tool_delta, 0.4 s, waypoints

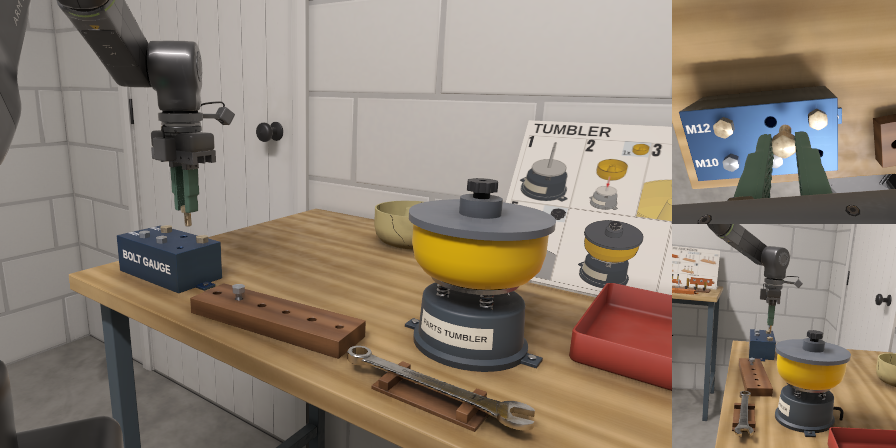R -251 191 859, 0 100 0, 79 0 -61, 18. Base. Camera 318, 0 25 97, 100 -1 0

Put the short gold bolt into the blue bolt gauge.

R501485507500500500482 B500500500
